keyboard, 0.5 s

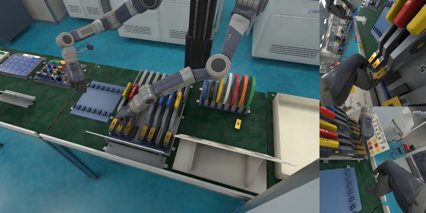R -440 704 654, -16 98 -8, 46 0 -89, 16, tips 15 25 124, 15 68 125, 6 43 74, -10 40 66, -21 39 59. L -217 808 490, -10 94 -33, 96 0 -29, 15, tips 15 -25 124, 16 -65 125, 7 -45 63, -10 -43 56, -22 -42 51. Base. Camera 1716, -5 80 59, 100 7 0

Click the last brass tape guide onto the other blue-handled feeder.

R> x1 L> d74 r45 w5 i1 e1 z2 thumb 0 -1 0 index 0 -3 0 middle -1 0 8 ring 0 3 8 little 0 3 6
